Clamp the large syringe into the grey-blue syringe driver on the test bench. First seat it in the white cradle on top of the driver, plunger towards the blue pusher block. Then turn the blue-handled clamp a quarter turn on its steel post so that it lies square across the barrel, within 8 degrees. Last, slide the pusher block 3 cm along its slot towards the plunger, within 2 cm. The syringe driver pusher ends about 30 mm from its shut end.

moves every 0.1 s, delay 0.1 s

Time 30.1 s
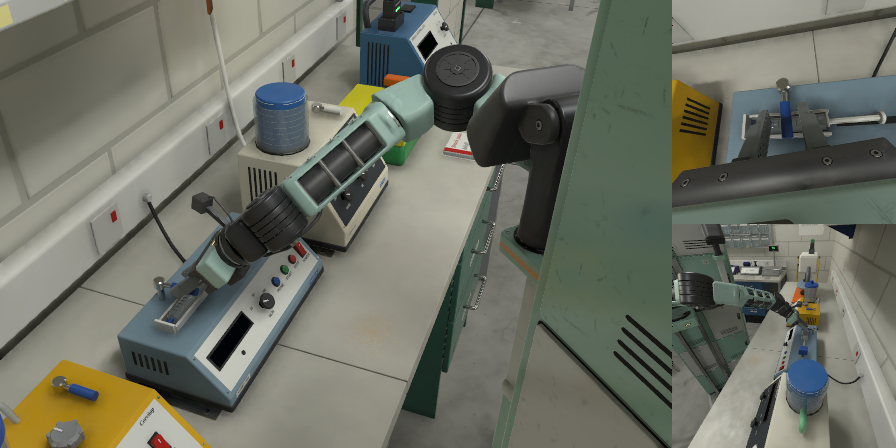C535 R439679460429568518524500597034e549606487

R518479532500498500500
R520491545500497500500
R520498551500497501500
R520501551500497501491
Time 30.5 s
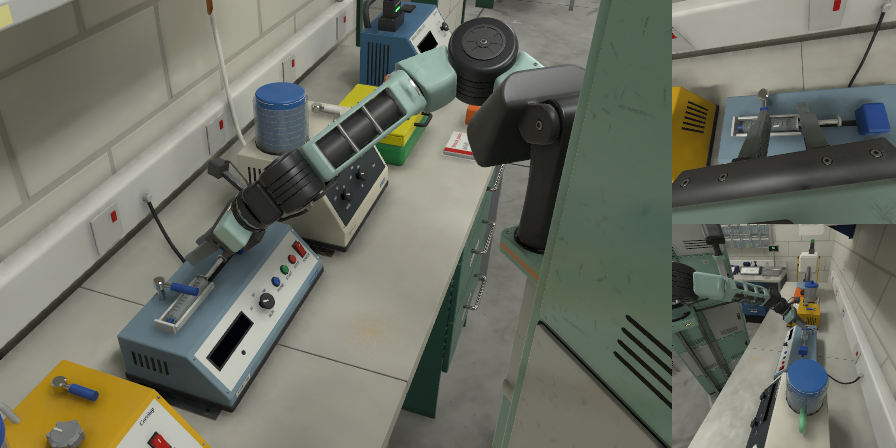C535 R445670471428568516521500598027e560598493

R520502551500497501500
R520502551501496500492
R519503551501496500500e526499515
R517509544500497500496e521504513
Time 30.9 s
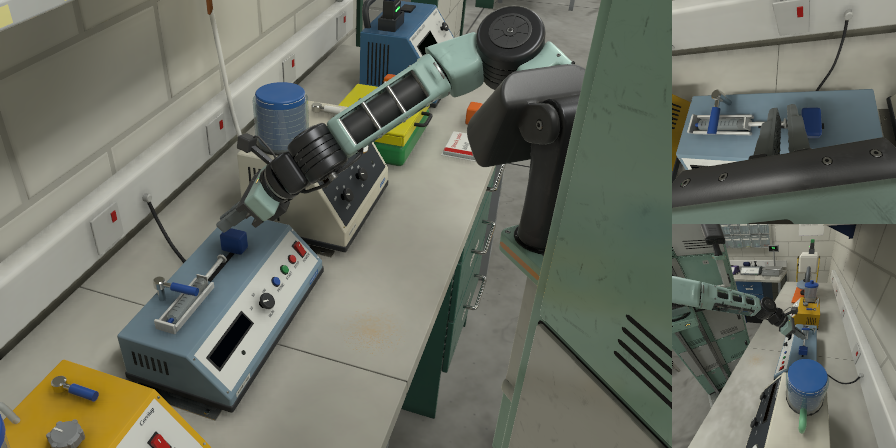C535 R453671492427567512517500599010e572596501

R513521533
R507530518500499501497
R501532503
R498526492
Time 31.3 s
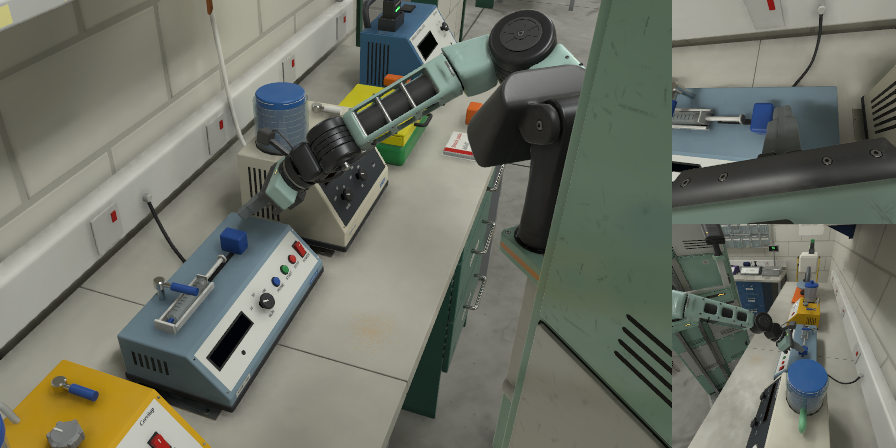C535 R459679507426567510514500599000e578601506

R495513484
R494504483
R494500483
R494500484
